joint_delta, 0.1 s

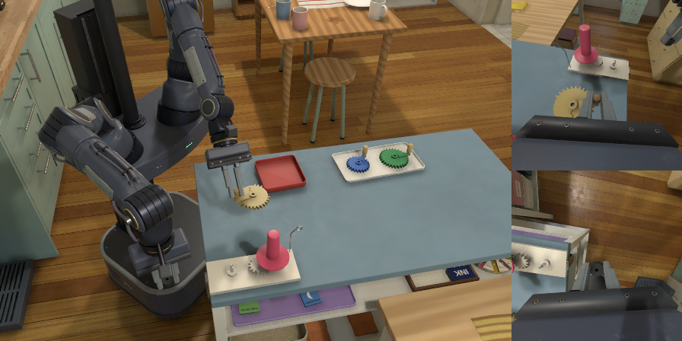R joints 24 49 25 42 -39 89 -161, 598 -428 973, 1 0 -100, -45 -89 0, 25. L joints -57 48 -31 94 47 9 136, 552 -140 977, 60 -42 -68, -58 -82 0, 14. Torso joints 473. Base. Camera 1086 -740 1786, -46 58 -68, 79 61 -1

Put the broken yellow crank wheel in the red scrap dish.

R500500500500500500500475 L514449492577503458489486 B500500500
